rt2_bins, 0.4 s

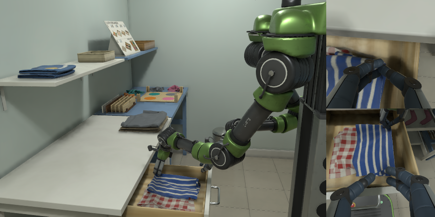R 320 -125 820, 61 -8 -79, -2 -100 9, 20, tips 0 -19 145, 12 18 146, -12 18 146. L 556 -187 743, 31 6 -95, -1 -100 -7, 0, tips 0 4 143, 12 -3 146, -12 -5 145. Base. Camera 267 1079 1451, 19 -94 -28, -98 -19 -3

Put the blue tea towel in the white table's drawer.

0 128 128 128 128 128 128 214 128 128 128 128 128 128 128 128 128 128 128 129 123 130 128 255 128 138 135 128 119 133 128 120 132 128 128 128
